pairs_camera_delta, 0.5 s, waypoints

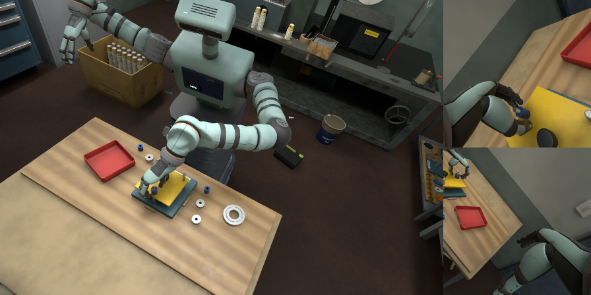R -448 -296 808, -16 65 74, -36 66 -66, 81, tips 13 -10 103, 18 89 104, 3 90 105. L -192 118 724, -15 66 74, 68 -47 56, 30, tips 13 -18 105, 20 -61 106, 6 -61 105. Base. Camera 740, 16 -65 -74

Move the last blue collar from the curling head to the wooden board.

R: position x=+0 y=+0 z=+0 | L: position x=+0 y=+0 z=+0 rotation rx=+0.0 ry=+0.0 rz=+0.0 grip=-11 thumb thumb_x=+0 thumb_y=-6 thumb_z=+0 index index_x=+0 index_y=+6 index_z=+0 middle middle_x=+0 middle_y=+4 middle_z=+0 | base forward=+0 left=+0 turn_left=+0.0
